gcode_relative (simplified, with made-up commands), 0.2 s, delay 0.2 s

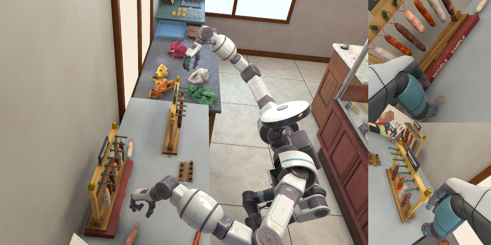R 655 -604 344, 1 0 -100, 77 64 0, 37, tips 22 29 153, 30 87 155, 6 86 154. L 834 415 107, 6 16 -98, -94 33 0, 31, tips 21 -22 153, 22 -94 155, 9 -54 92. Base. Camera 685 1245 1332, -1 -78 -62, -100 -5 8

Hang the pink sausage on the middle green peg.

T2 G91 G1 X10.0 Y26.3 Z-11.0 A-3.2 B0.9 C2.1 S30.8
